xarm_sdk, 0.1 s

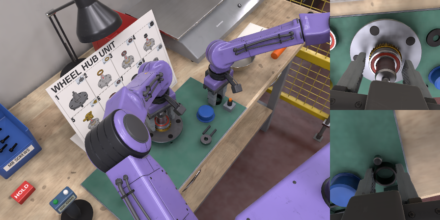R 538 -179 25, 0 0 -100, 13 -99 0, 38. L 550 45 70, 0 0 -100, 0 -100 0, 65. Base. Camera 40 319 888, 52 -30 -80, -57 -82 -7
right.set_servo_cartesian([537.6, -179.4, 24.5, 179.9, 0.0, 7.7])
right.set_gripper_position(342)
left.set_servo_cartesian([550.4, 44.7, 70.2, 179.9, 0.0, 0.1])
left.set_gripper_position(592)
base.move(0.0, 0.0, 0.0)

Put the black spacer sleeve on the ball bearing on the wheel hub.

right.set_servo_cartesian([537.9, -179.7, 24.3, 180.0, -0.1, 7.6])
right.set_gripper_position(254)
left.set_servo_cartesian([551.3, 45.2, 88.0, 179.9, 0.0, 0.1])
base.move(0.1, 0.0, 0.0)
